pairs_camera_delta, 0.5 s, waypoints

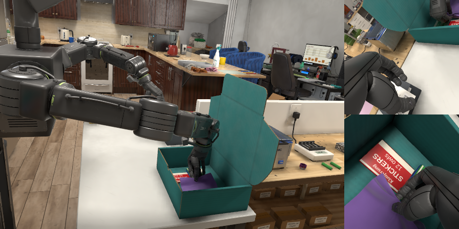R 82 227 921, 5 99 -14, -29 15 94, 1, tips 13 34 104, 17 49 105, 3 46 105, -10 43 102, -24 45 92. L -83 -28 1148, -9 95 31, -97 -15 19, 30, tips 12 -18 104, 18 -61 106, 3 -60 106, -11 -61 102, -23 -63 92. Base. Camera 1302, 9 -95 -31

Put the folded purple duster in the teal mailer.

R: position x=-1 y=-8 z=+2 rotation rx=-0.1 ry=-0.1 rz=+0.1 grip=+18 thumb thumb_x=-1 thumb_y=-10 thumb_z=+1 index index_x=+1 index_y=+5 index_z=+0 middle middle_x=+0 middle_y=+9 middle_z=+1 ring ring_x=+0 ring_y=+11 ring_z=+0 little little_x=+1 little_y=+11 little_z=+0 | L: position x=+0 y=+0 z=+0 grip=+1 thumb thumb_x=+0 thumb_y=+0 thumb_z=+0 index index_x=+0 index_y=+1 index_z=+0 middle middle_x=+0 middle_y=+0 middle_z=+0 ring ring_x=+0 ring_y=+1 ring_z=+0 little little_x=+0 little_y=+1 little_z=+0 | base forward=+0 left=+0 turn_left=+0.0
